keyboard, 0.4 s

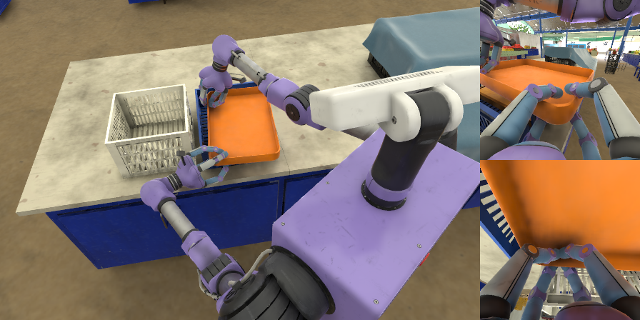R -180 868 1096, -35 94 2, -59 -20 -78, 3, tips 0 -11 174, 11 -2 175, -3 12 178, -13 2 178. L -113 877 796, 83 -3 56, 36 -74 -57, 37, tips 0 26 177, 10 4 175, -4 -31 174, -30 -8 175. Camera 1854, -4 75 66, 100 5 0

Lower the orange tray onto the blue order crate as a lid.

R> x3 L> z40 thumb 1 25 2 index 40 -1 2 middle 1 -30 4 ring -29 0 3
